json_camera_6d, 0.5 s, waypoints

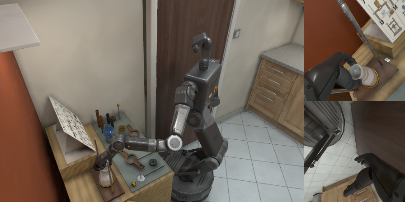R 358 155 2046, 90 39 18, -32 34 88, 96, tips 15 -12 123, 21 106 124, 4 106 125, -13 107 122, -28 104 102. L -285 393 1336, 0 80 59, 96 -17 23, 49, tips 15 -14 124, 24 -78 125, 6 -78 125, -10 -42 56, -22 -42 51. Base. Camera 2055, 0 -80 -59
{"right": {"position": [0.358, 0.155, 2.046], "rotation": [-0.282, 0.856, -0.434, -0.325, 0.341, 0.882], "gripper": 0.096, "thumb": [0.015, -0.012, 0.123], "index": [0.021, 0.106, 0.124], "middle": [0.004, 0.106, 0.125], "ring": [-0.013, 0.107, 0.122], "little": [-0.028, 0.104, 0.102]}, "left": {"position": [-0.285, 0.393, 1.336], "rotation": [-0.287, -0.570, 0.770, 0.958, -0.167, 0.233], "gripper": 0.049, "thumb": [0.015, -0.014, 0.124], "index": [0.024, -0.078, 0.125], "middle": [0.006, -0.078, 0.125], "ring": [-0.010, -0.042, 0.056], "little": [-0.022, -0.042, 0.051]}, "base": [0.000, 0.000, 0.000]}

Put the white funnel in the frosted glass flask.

{"right": {"position": [0.358, 0.155, 2.046], "rotation": [-0.281, 0.855, -0.435, -0.325, 0.342, 0.882], "gripper": 0.096, "thumb": [0.015, -0.012, 0.123], "index": [0.021, 0.106, 0.124], "middle": [0.004, 0.106, 0.125], "ring": [-0.013, 0.107, 0.122], "little": [-0.028, 0.104, 0.102]}, "left": {"position": [-0.287, 0.401, 1.345], "rotation": [-0.287, -0.574, 0.767, 0.958, -0.171, 0.230], "gripper": 0.034, "thumb": [0.017, -0.033, 0.121], "index": [0.023, -0.069, 0.124], "middle": [0.006, -0.069, 0.123], "ring": [-0.010, -0.042, 0.057], "little": [-0.021, -0.041, 0.052]}, "base": [0.000, 0.000, 0.000]}
